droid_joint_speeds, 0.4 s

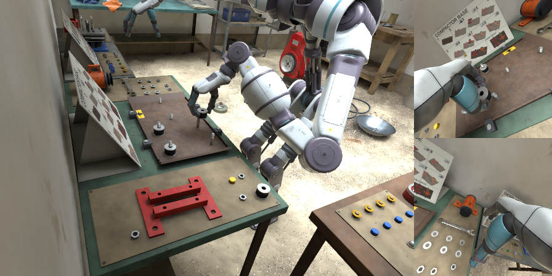R joints 64 86 -35 122 63 -67 47, 626 -466 258, 0 0 -100, 99 -15 0, 119, tips 21 -14 152, 30 130 154, 6 130 155. L joints 54 32 -49 138 14 -107 59, 531 49 100, 0 0 -100, -100 0 0, 33, tips 21 -31 153, 34 -84 154, 9 -85 154. Torso joints 451. Base. Camera 979 856 608, -42 -70 -57, -89 44 12

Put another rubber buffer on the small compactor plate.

[0.00, 0.00, 0.00, 0.00, 0.00, 0.00, 0.00, 0.00, 0.000, 0.000, 0.000, 0.000, 0.000, 0.000, 0.000, 0.000, 0.000, 0.01, -0.04, -0.03, -0.02, -0.03, -0.01, 0.00, 0.85, 0.002, 0.000, 0.000, 0.000, 0.000, 0.000, 0.000, 0.000, 0.000, 0.000, 0.000, 0.000, 0.000]
